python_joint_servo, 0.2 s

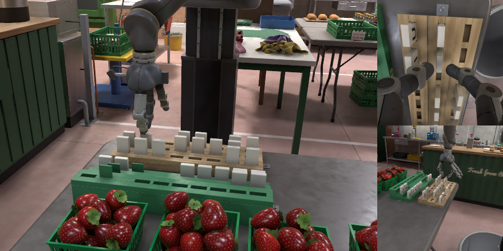R joints -33 75 -49 116 80 54 84, 493 -92 99, 2 0 -100, -100 -3 -2, 18, tips 0 -22 176, 30 124 157, 0 20 178, -30 122 159. Torso joints 925. Base. Camera 1423 217 500, -91 -18 -38, -20 98 2
arm.servo_j([-0.568, 1.305, -0.851, 2.027, 1.404, 0.945, 1.458])
arm.gripper.move(0.018)
arm.move_thumb(0.000, -0.022, 0.176)
arm.move_index(0.030, 0.124, 0.157)
arm.move_middle(0.000, 0.020, 0.178)
arm.move_ring(-0.030, 0.122, 0.159)
torso.move(0.925)
base.move(0.000, 0.000, 0.000)

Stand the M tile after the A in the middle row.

arm.servo_j([-0.566, 1.312, -0.847, 2.022, 1.411, 0.943, 1.458])
arm.move_index(0.030, 0.125, 0.157)
arm.move_middle(0.000, 0.019, 0.178)
arm.move_ring(-0.030, 0.125, 0.157)
